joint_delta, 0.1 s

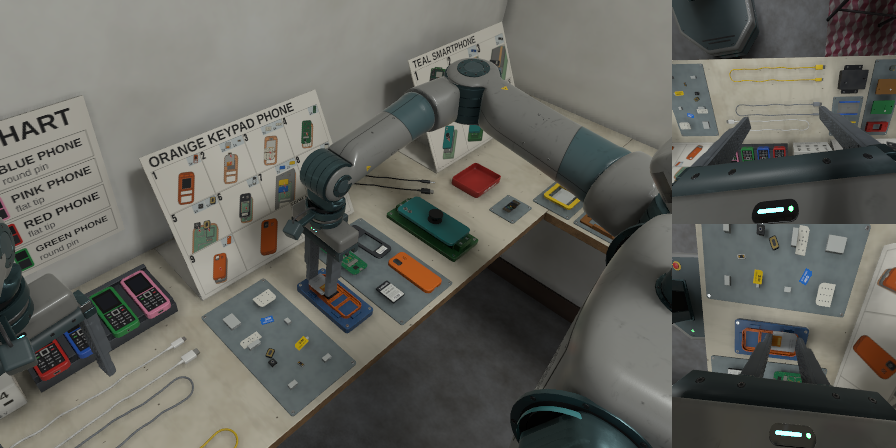R joints 93 24 -100 106 -91 80 0, 557 -54 850, 1 1 -100, 99 -13 1, 43. L joints 109 62 -96 99 101 -100 37, 575 429 1027, 0 0 -100, 0 100 0, 128. Torso joints 636. Base. Camera 134 476 1616, 44 -59 -67, -78 -63 4

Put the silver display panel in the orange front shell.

R499514496519496502501498 L500500500500499500499500 B500500500
